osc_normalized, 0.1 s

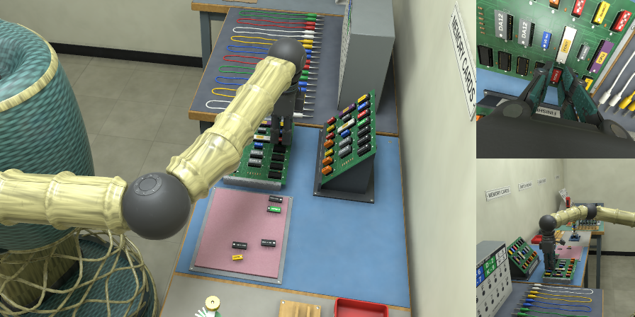R 536 422 50, 0 0 -100, -40 92 0, 20. Camera 989 -457 911, -40 60 -69, 83 55 0

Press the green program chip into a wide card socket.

[-0.001, 0.000, 0.034, 0.000, 0.000, 0.000, 0.64]
